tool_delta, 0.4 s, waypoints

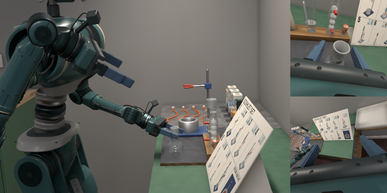R -63 133 941, 76 53 37, 26 27 -93, 110. L 106 482 1552, 89 32 -33, -33 -4 -94, 70. Base. Camera 580, -1 20 98, 100 6 0

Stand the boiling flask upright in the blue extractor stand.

R500500500 L500498502520495496500 B500500500
